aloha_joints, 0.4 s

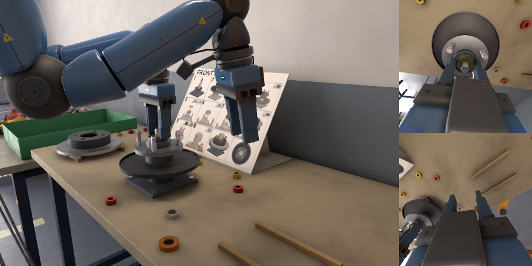R joints 25 9 110 0 -110 -1, 464 -396 188, 14 -6 -99, -42 -91 -1, 47. L joints -42 25 78 0 -103 42, 452 -121 139, 0 0 -100, 0 -100 0, 46. Torso joints 837. Base. Camera 41 -773 341, 62 74 -26, 76 -65 -2
[-0.737, 0.429, 1.369, -0.002, -1.798, 0.735, 0.49, 0.442, 0.157, 1.915, 0.008, -1.915, -0.010, 0.50, 0.837, 0.000, 0.000, 0.000]

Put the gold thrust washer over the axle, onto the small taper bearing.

[-0.695, 0.388, 1.546, -0.005, -1.926, 0.718, 0.49, 0.440, 0.155, 1.919, 0.007, -1.917, -0.008, 0.50, 0.837, 0.000, 0.000, 0.000]
